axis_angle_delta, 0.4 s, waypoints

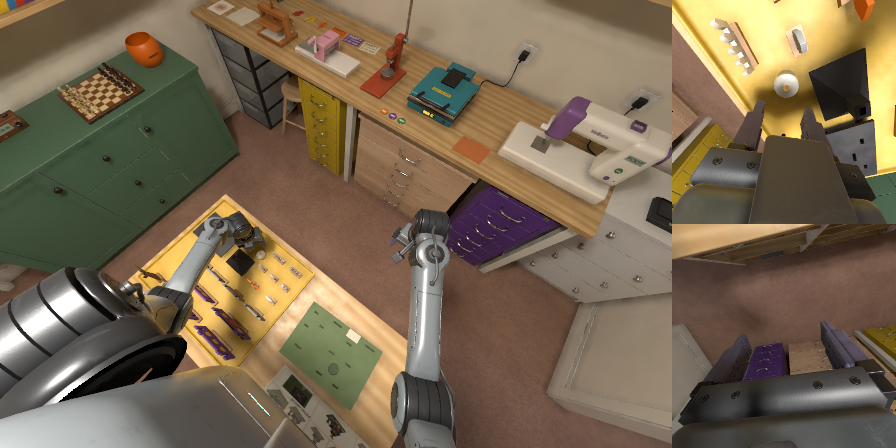R 531 11 311, 0 0 -100, 0 100 0, 94. L 263 507 78, 0 0 -100, -82 58 0, 52. Base. Head 39 66. Camera 206 37 1054, 32 26 -91, 63 -78 0

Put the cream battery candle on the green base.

right position: 0.0 0.0 0.0
left position: -1.1 -1.7 -0.4; rotation: 0.00 0.01 -1.00 27.3
base: 0.0 0.0 0.0
